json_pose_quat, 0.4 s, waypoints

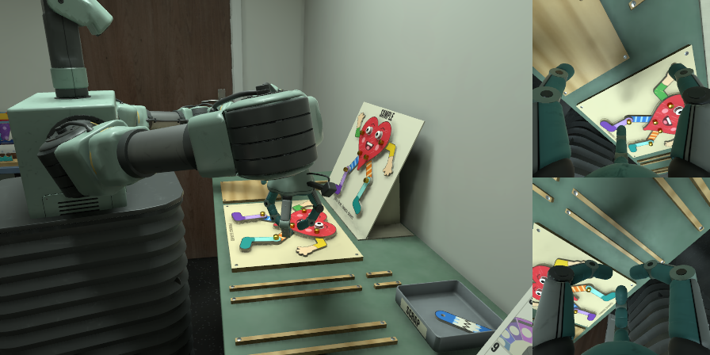R 413 -246 125, 1 2 -100, -100 9 -1, 28, tips 0 -22 133, 19 11 133, -19 11 133. L 554 209 96, 0 0 -100, 98 -21 0, 142, tips 0 79 146, 68 -39 147, -68 -39 147. Base. Camera 118 -885 477, 33 89 -32, 94 -35 0
{"right": {"position": [0.413, -0.246, 0.125], "rotation": [0.010, -0.674, 0.739, 0.004], "gripper": 0.028, "thumb": [0.000, -0.022, 0.133], "index": [0.019, 0.011, 0.133], "middle": [-0.019, 0.011, 0.133]}, "left": {"position": [0.554, 0.209, 0.096], "rotation": [0.000, -0.778, -0.628, -0.002], "gripper": 0.142, "thumb": [0.000, 0.079, 0.146], "index": [0.068, -0.039, 0.147], "middle": [-0.068, -0.039, 0.147]}, "base": [0.000, 0.000, 0.000]}

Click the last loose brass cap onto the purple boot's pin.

{"right": {"position": [0.412, -0.251, 0.125], "rotation": [0.007, -0.674, 0.739, 0.002], "thumb": [0.000, -0.022, 0.132], "middle": [-0.019, 0.011, 0.132]}, "left": {"position": [0.554, 0.210, 0.096]}}
